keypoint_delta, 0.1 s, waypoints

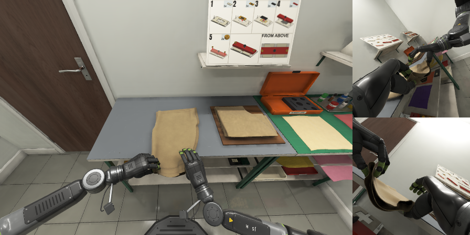R 33 550 282, -34 46 82, -18 -89 43, 56, tips 15 12 124, 21 84 126, 4 82 125, -12 82 121, -27 84 109. L -90 549 235, 57 77 29, -69 64 -34, 2, tips 16 -42 123, 21 -59 125, 4 -59 125, -13 -54 122, -27 -56 109. Base. Head 0 41. Camera 583, 0 70 71, 100 0 0

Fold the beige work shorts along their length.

R500502498499495503501505497t500507499i500496500m500499500r500496500l500496500 L501499501502498501496504498t500489496i499509497m500504498r500500499l500500500 B500500500 E501500
